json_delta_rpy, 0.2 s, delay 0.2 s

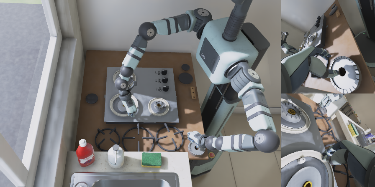R 518 -11 78, -1 -7 -100, -18 98 -7, 0, tips 12 36 104, 20 44 105, 5 44 105, -8 36 47. L 255 254 46, 0 0 -100, -18 98 0, 46, tips 12 -10 105, 20 -69 105, 5 -69 105, -8 -34 55. Base. Camera 853 742 1429, -26 -52 -81, -93 37 6

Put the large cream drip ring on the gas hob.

{"right": {"position": {"x": 0.1, "y": 0.2, "z": -1.6}}}
